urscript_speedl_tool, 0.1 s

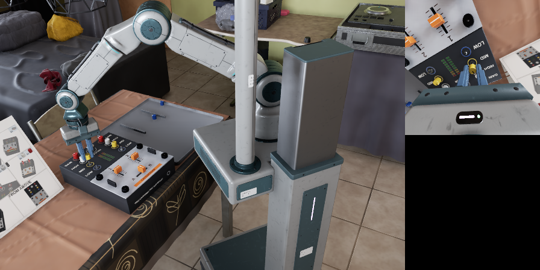R -434 722 988, -1 100 -1, -83 -1 -56, 16. Base. Camera 842, -3 56 83, 100 6 0

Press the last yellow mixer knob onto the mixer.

speedl(in_tool([0.000, 0.001, 0.041, 0.00, 0.00, -0.04]), a=5)
rq_move(254)
set_base([0.000, 0.000, 0.00])
